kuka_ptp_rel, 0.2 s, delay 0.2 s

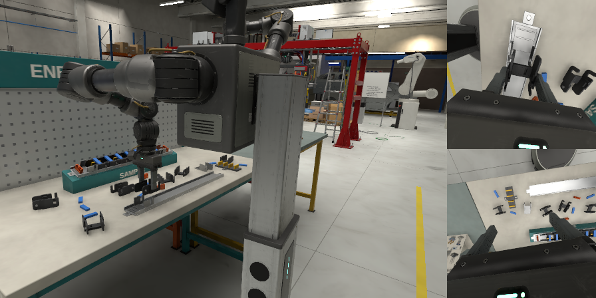R joints 5 134 5 122 -72 42 129, 326 -490 443, 0 0 -100, 0 100 0, 110. L joints 88 1 -113 113 -69 -10 104, 375 36 85, 0 0 -100, 99 -11 0, 57. Torso joints 854. Base. Camera -346 802 476, 45 -86 -23, -88 -47 4

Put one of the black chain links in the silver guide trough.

R: PTP_REL {A1 0.13, A2 -0.09, A3 -0.19, A4 -0.05, A5 -0.06, A6 -0.05, A7 -0.19}
L: PTP_REL {A1 -0.02, A2 -0.24, A3 -0.01, A4 -0.04, A5 -0.05, A6 -0.01, A7 0.22}
L: GRIP(48.0)
